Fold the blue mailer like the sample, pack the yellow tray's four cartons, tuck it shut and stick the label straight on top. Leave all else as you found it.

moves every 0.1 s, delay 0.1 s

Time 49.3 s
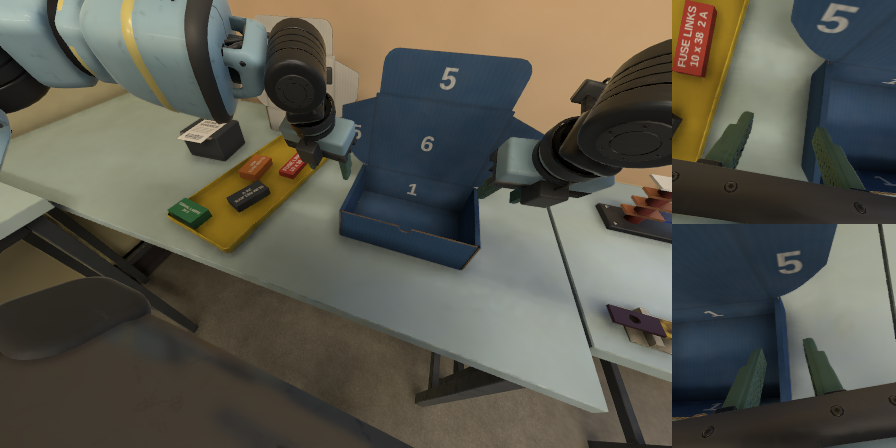C550 R567563324509586550598501482040e616521241 L493570350516593534588502453063e409511316 E522549

R514475489501476501500 L434501509486512509500e465511487
R514476491501476501500 L434501510486512509500e471514489
R514478496501476500500 L433501510486511509500e475518491
R514482500502475500500 L437501509487511509500e481514492
R513486505502475501500 L461500506492507506500e491504495
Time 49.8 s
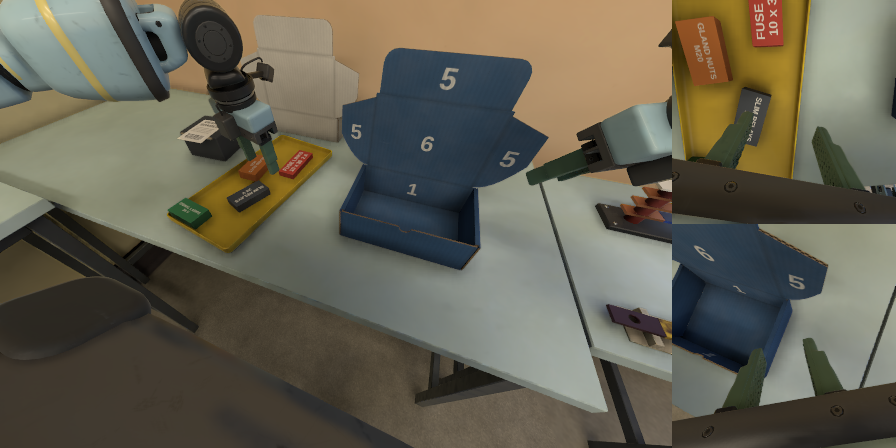C550 R574549319484585550596502526040e624521229 L458570355505600507575501434063e390518310 E522549

R513490509501476501500 L487500502e499499499
R513493515501476500500 Le501501501
R512495520502476500500
R512498524502476500500
R513500526501476500500
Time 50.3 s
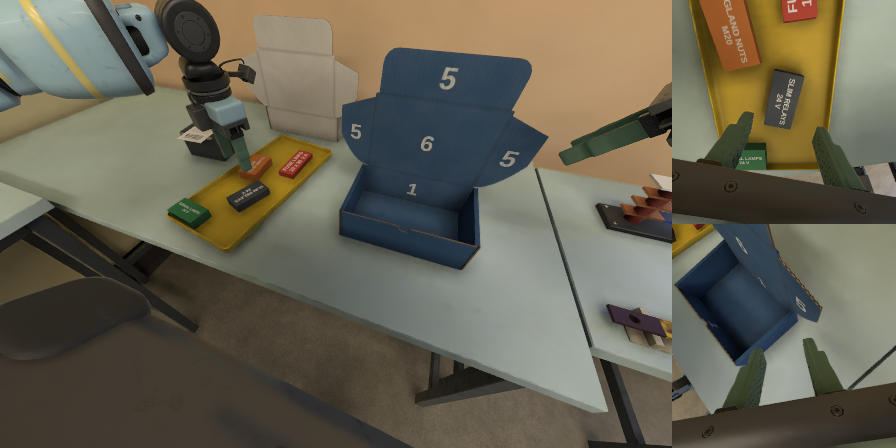C550 R582543327460583539572502570040e620525237 L448570357500600500571500430063e387520308 E522549

R512501524501479500500
R511501521502481500500
R509501517502485500500
R504501509501492500500
hold
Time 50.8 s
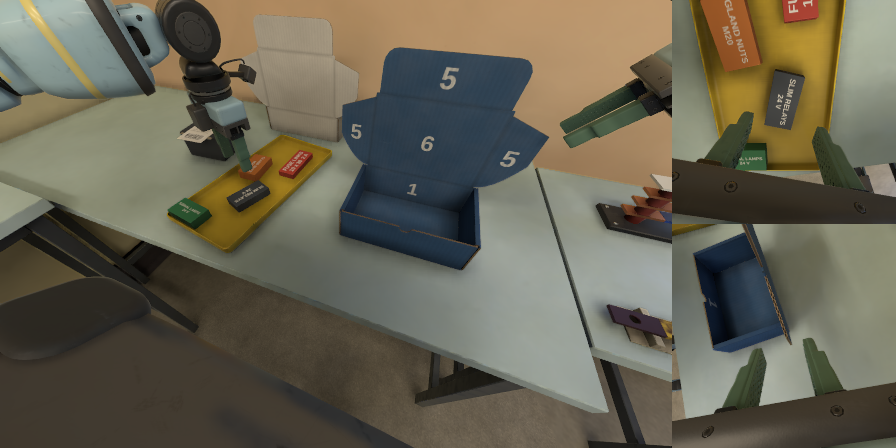C550 R587543337448582524544501590040e609524251 L448570357500600500571500430063e388520308 E522549

L500500500
hold
hold
L500522501
L499543501
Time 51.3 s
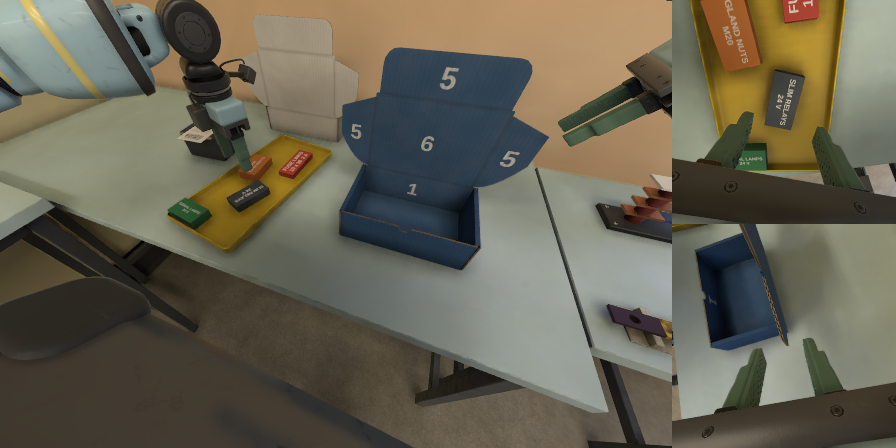C550 R587543338448582524542501591040e607524252 L448570357500600500571500430063e388520308 E522549

L498553501500499500500e498515502
L499549500
L499534500
L499518500500500500480
L500506500
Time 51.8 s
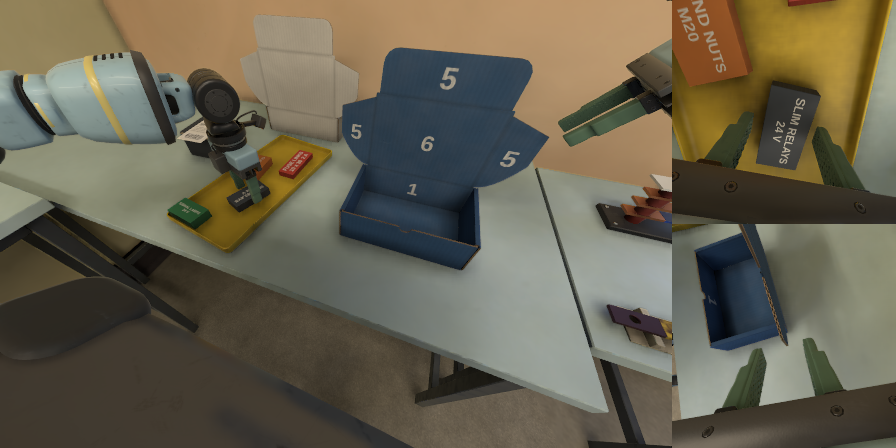C550 R587543338448582524543501590040e607524252 L447594357500600500572500431061e387528310 E522549

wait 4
L500499500
hold
hold
hold
L500478499
